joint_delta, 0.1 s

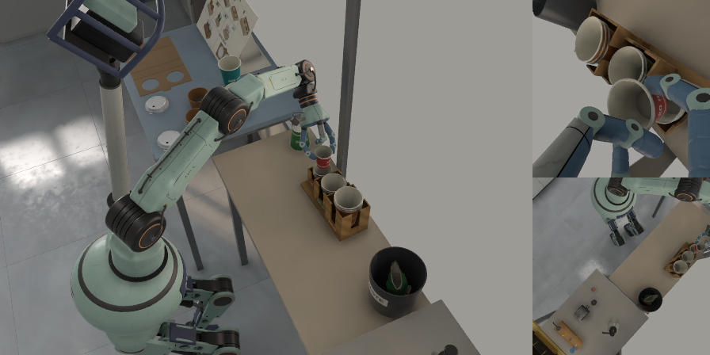R joints -40 49 56 -50 97 -56, 523 229 172, 15 -76 -63, -20 61 -77, 49, tips 0 29 103, 30 17 147, -30 16 147. Torso joints 148. Base. Camera 249 -868 1437, 5 63 -77, 99 -15 -6

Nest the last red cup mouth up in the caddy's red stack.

R501505505505492508485t500500500i493499499m507499498 B500500500
